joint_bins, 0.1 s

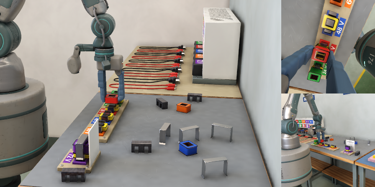R joints 16 19 138 0 23 -83, 372 -100 63, 1 0 -100, -92 39 -1, 43. Torso joints 163. Camera 152 -1392 481, 25 92 -29, 97 -26 0

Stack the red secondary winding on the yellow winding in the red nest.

128 130 128 128 126 128 105 128
